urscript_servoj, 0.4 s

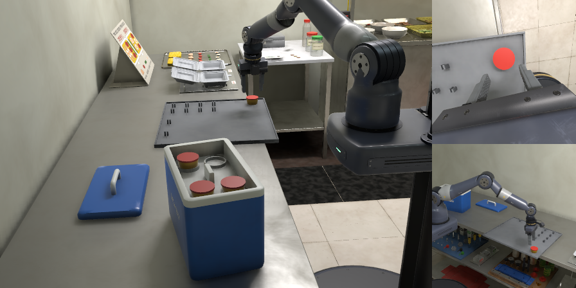R joints 65 71 42 -4 58 19, 324 -610 81, 0 -16 -99, -99 -14 2, 61. Torso joints 582. Base. Camera 541 1224 629, -3 -92 -39, -100 5 -4
servoj([1.1426, 1.2405, 0.7376, -0.0718, 1.0189, 0.3234])
rq_move(114)
set_torso([0.582])
set_base([0.000, 0.000, 0.0000])

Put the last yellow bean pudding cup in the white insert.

servoj([1.1650, 1.3312, 0.5802, -0.0738, 1.0677, 0.3948])
set_base([0.000, 0.000, 0.0001])
